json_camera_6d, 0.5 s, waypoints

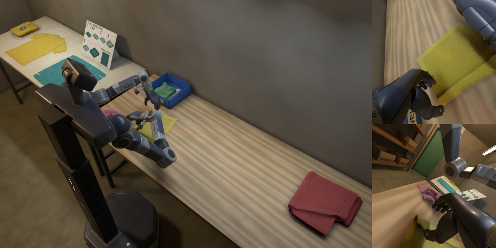R -342 10 2087, -27 55 79, -83 -55 10, 57, tips 15 11 124, 21 83 126, 4 83 125, -13 83 122, -28 85 109. L -243 -116 2207, -27 55 79, -83 -55 10, 57, tips 15 -11 124, 21 -83 125, 4 -83 125, -13 -83 121, -28 -85 110. Base. Camera 2305, -6 -72 -69
{"right": {"position": [-0.342, 0.010, 2.087], "rotation": [-0.492, 0.626, -0.604, -0.828, -0.551, 0.103], "gripper": 0.057, "thumb": [0.015, 0.011, 0.124], "index": [0.021, 0.083, 0.126], "middle": [0.004, 0.083, 0.125], "ring": [-0.013, 0.083, 0.122], "little": [-0.028, 0.085, 0.109]}, "left": {"position": [-0.243, -0.116, 2.207], "rotation": [-0.495, 0.626, -0.602, -0.826, -0.553, 0.104], "gripper": 0.057, "thumb": [0.015, -0.011, 0.124], "index": [0.021, -0.083, 0.125], "middle": [0.004, -0.083, 0.125], "ring": [-0.013, -0.083, 0.121], "little": [-0.028, -0.085, 0.110]}, "base": [0.000, 0.000, 0.000]}

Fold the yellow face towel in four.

{"right": {"position": [-0.340, 0.026, 2.086], "rotation": [-0.493, 0.627, -0.604, -0.803, -0.595, 0.038], "gripper": 0.040, "thumb": [0.016, 0.024, 0.123], "index": [0.021, 0.072, 0.125], "middle": [0.004, 0.076, 0.125], "ring": [-0.013, 0.075, 0.122], "little": [-0.028, 0.077, 0.109]}, "left": {"position": [-0.232, -0.117, 2.224], "rotation": [-0.494, 0.627, -0.602, -0.801, -0.597, 0.036], "gripper": 0.040, "thumb": [0.015, -0.024, 0.123], "index": [0.021, -0.074, 0.125], "middle": [0.004, -0.076, 0.125], "ring": [-0.013, -0.075, 0.121], "little": [-0.028, -0.077, 0.109]}, "base": [0.000, 0.000, 0.000]}
